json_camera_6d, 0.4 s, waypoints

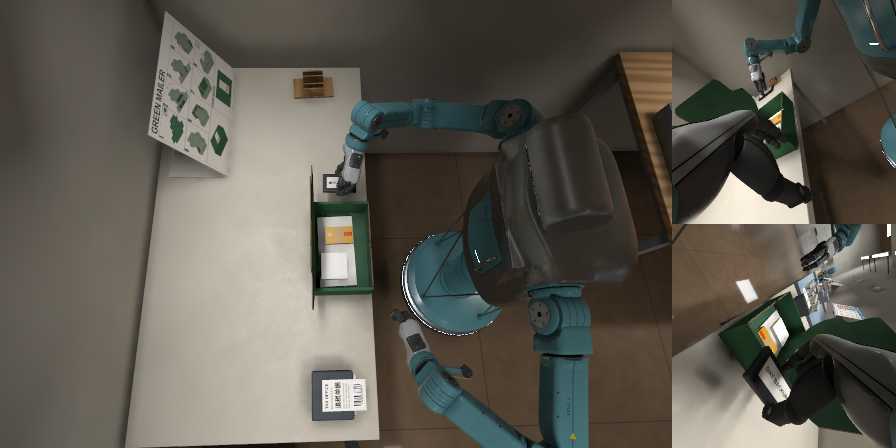R 9 -123 1200, -45 29 84, -1 94 -33, 35, tips 13 12 124, 16 79 125, 6 45 63. L 179 281 1048, -7 19 98, 34 93 -16, 71, tips 15 -3 124, 21 -90 126, 4 -89 125. Base. Camera 1218, 3 -32 -95
{"right": {"position": [0.009, -0.123, 1.200], "rotation": [0.894, 0.153, 0.422, -0.005, 0.943, -0.332], "gripper": 0.035, "thumb": [0.013, 0.012, 0.124], "index": [0.016, 0.079, 0.125], "middle": [0.006, 0.045, 0.063]}, "left": {"position": [0.179, 0.281, 1.048], "rotation": [0.937, -0.321, 0.134, 0.340, 0.927, -0.157], "gripper": 0.071, "thumb": [0.015, -0.003, 0.124], "index": [0.021, -0.090, 0.126], "middle": [0.004, -0.089, 0.125]}, "base": [0.000, 0.000, 0.000]}

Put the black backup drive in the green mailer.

{"right": {"position": [0.020, -0.038, 1.176], "rotation": [0.894, 0.153, 0.422, -0.003, 0.942, -0.334], "gripper": 0.020, "thumb": [0.016, 0.034, 0.121], "index": [0.017, 0.057, 0.121], "middle": [0.006, 0.045, 0.063]}, "left": {"position": [0.178, 0.292, 1.042], "rotation": [0.931, -0.337, 0.139, 0.357, 0.921, -0.155], "gripper": 0.071, "thumb": [0.015, -0.003, 0.124], "index": [0.021, -0.090, 0.126], "middle": [0.004, -0.089, 0.125]}, "base": [0.000, 0.000, 0.000]}
